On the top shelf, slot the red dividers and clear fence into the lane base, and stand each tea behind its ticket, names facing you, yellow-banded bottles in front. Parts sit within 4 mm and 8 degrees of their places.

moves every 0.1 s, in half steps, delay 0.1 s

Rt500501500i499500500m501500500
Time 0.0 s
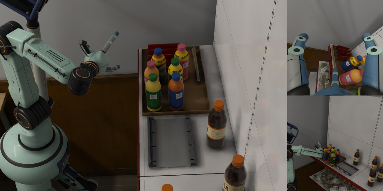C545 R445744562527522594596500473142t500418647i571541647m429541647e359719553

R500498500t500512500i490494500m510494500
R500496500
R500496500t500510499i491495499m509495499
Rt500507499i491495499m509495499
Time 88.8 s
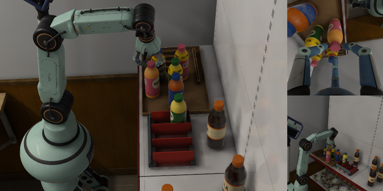C545 R488752552506596528425485565046t500469647i527516647m474516647e401710545

R500522500
R500518500
hold
hold
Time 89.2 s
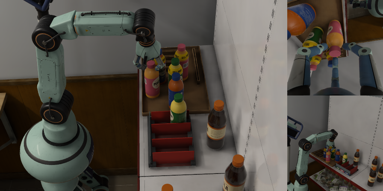C545 R488755552506596528425485565046t500469647i527516647m474516647e400710545

hold
Rt500505500i496497500m505497500
hold
Rt500505500i496497500m505497500
Rt500505500i495497500m505497500
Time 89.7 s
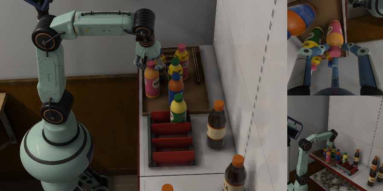C545 R488755552506596528425485565036t500474647i523513647m478513647e400710545

R500500500502500500500t500505500i495498500m505497500
Rt500505500i495498500m505497500
Rt500501500i495497500m501499500
Rt500510496i488493494m513492493
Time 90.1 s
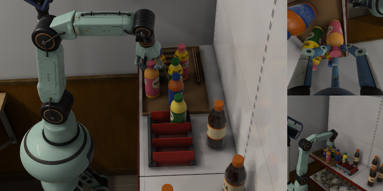C545 R488755552506595529425485565029t500477647i519511647m481511648e400710545

Rt500520490i477486485m525485484
Rt500522489i475486484m526485483
R500492500498500500500t500519490i478487486m524486485
R500480502494500501500t500519491
R501470496494506501500t500520490i477486485m524486485
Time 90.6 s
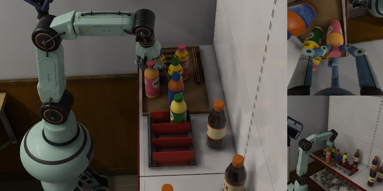C545 R488754552506596528425486565025t500478646i518510646m483510646e400710545

R500462482494518501500
R503456463494538501500t500522488i474485482m527484482
R505456442496558503500t500525486i471483479m529483479
R506456429500570500500t500526486i470483478m530482478
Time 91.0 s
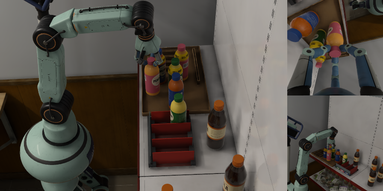C545 R489746546510597522440488579025t500479646i518510646m483510646e401710545

R508456425500574500500
R508458425498576500500
R508466425498580500500
R508478427500578500500
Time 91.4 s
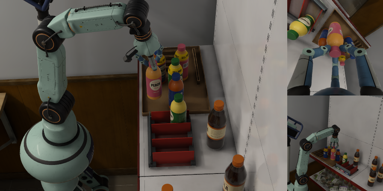C545 R491737530520597514493488599025t500479646i518510646m483510646e402710544

R510488427500576500500
R509496425498578500500
R509498425498578500500
R512498426498578500500
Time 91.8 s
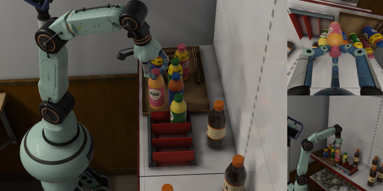C545 R493735513524597501548487587025t500479646i518510646m483510646e406711542

R514500428498576500500
R517500440498566500500
R515498452498554500500
R518498466498542500500
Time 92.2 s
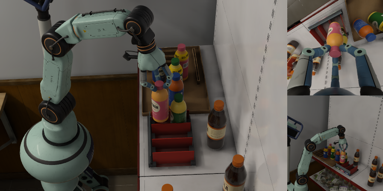C545 R496735498521597488586488550025t500479646i518510646m483510646e413713537

R521498471500538500500
R527500474500538500500
R532500475498538500500
R535500479498536500500
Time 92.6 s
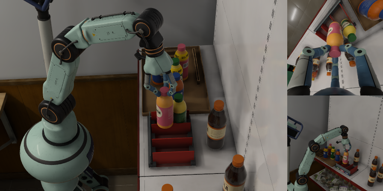C545 R501735492516597483597488523025t500479646i518510646m483510646e423717533

R533500483500530498500
R534502487500524498500
R537504493500516498500
R532504496500510500500i470482478m529481479
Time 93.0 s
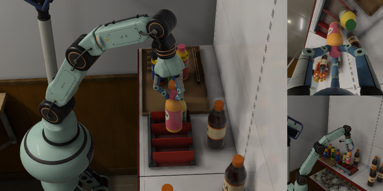C545 R509736488513597479599487502025t500479646i518510646m483510646e435724528

R516502499
hold
hold
hold
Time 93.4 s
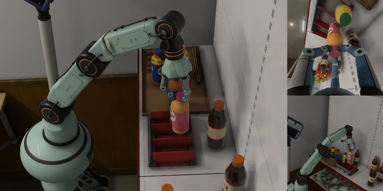C545 R512736488512597479599487499025t500479646i518510646m483510646e439727527

hold
R500506502500502498500
R496516503500504498500
R495518503
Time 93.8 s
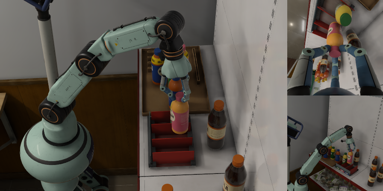C545 R512738488513597479599487498025t500479646i518510646m483510646e436724528

R498518502
R500522500
R498530500
R496534501
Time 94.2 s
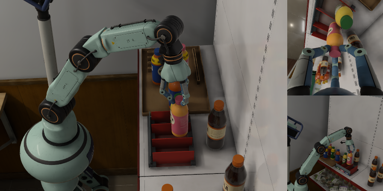C545 R512743488512597479599487497025t500479646i518510646m483510646e432721530

R496536501
R498530500
R500524502
R500518502
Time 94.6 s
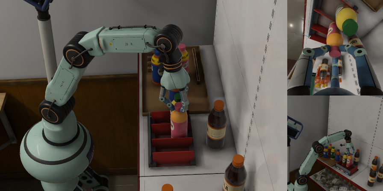C545 R511751488513597479599487497025t500479646i518510646m483510646e428719532

R500514500
R500512500
R500512500
hold
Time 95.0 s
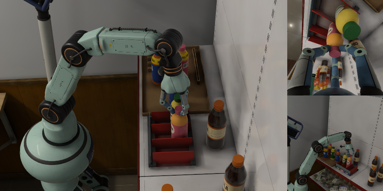C545 R512754488513597479599487497025t500479646i518510646m483510646e427719533

hold
R500502500t500520490i476485485m523486486
Rt500507497i491494496m508495496
Rt500499500i501500500m499500500
Rt500497500i503501500m498501500
Rt500495500i504502500m497502500
Rt500494500i505503500m495503500
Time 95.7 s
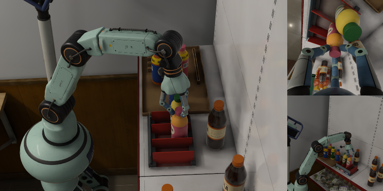C545 R512755488513597479599486497031t500476646i520511646m480512646e427719533

Rt500496500m494503500
Rm496502500
Rm499500500
hold
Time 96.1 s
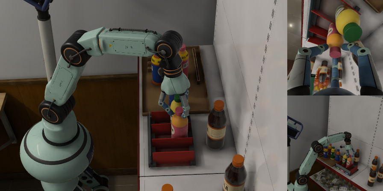C545 R512755488513597479599487497041t500471646i525514647m475514646e427719533

hold
R500484500t500498500i502501500m498501500
R500468502
R501462504500504500500
R500466512500508502500
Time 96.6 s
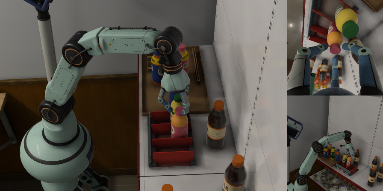C545 R512749489512597479599486496045t500470646i526515647m474515646e429720532

R502474528500516500500
R501486547498524500500
R502494559498532500500
R501496565498536500500
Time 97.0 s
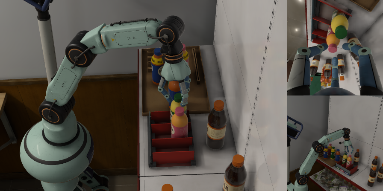C545 R512746498508597476597487479045t500469646i527515647m473515646e430720535

R500498553498530500500
R500500541498524500500
R501500545500526502500
R502500553500530502500
